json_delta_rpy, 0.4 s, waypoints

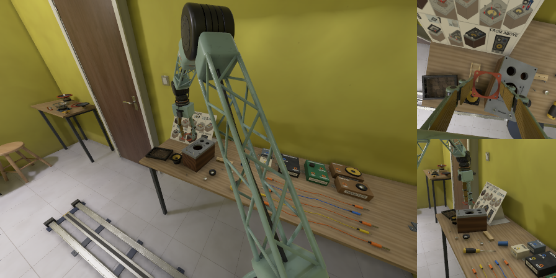R 922 -36 201, 3 -7 -100, -74 -68 2, 81. Base. Head -24 32. Camera 62 174 722, 77 -34 -54, -40 -92 0

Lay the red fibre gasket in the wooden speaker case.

{"arm": {"position": {"x": -82.9, "y": -42.8, "z": -25.8}, "rotation": {"roll": 4.0, "pitch": 1.9, "yaw": -12.4}, "grip": 0.45}, "base": {"forward": 0.0, "left": 0.1, "turn_left": 0.0}}
